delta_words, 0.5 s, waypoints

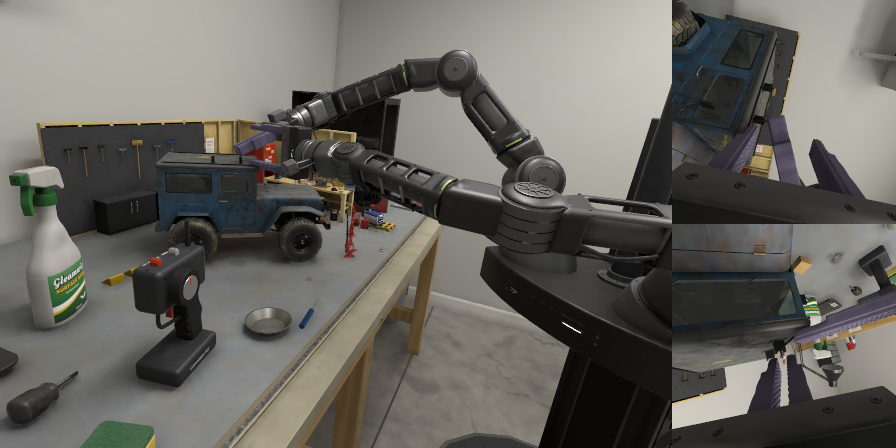R -217 132 929, -73 41 -54, 58 -3 -81, 11. L -177 119 914, -83 0 56, 1 -100 1, 71. Camera 409, 2 31 95, 100 -8 0

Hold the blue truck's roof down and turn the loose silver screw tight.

R down 4 tipnear 10 ccw 8 tipleft 13 L down 16 away 2 tipnear 1 tipright 2 open 4
